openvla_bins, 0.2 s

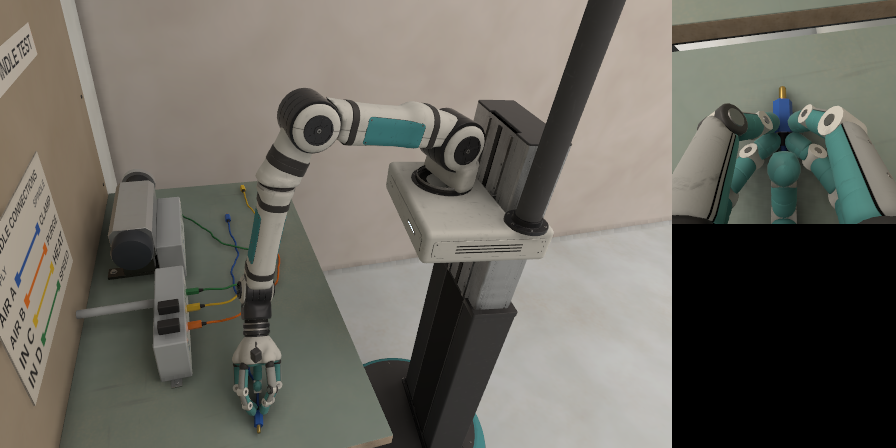R -170 395 981, 5 98 -17, -70 15 69, 17, tips 0 -21 147, 19 -6 147, 7 6 144, 12 -17 93, -9 -5 145. Base. Camera 904, 7 -83 -56

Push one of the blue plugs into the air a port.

128 124 125 128 130 129 4 128 128 128 128 128 128 128 128 128 128 128 128 128 128 128 128 128 128
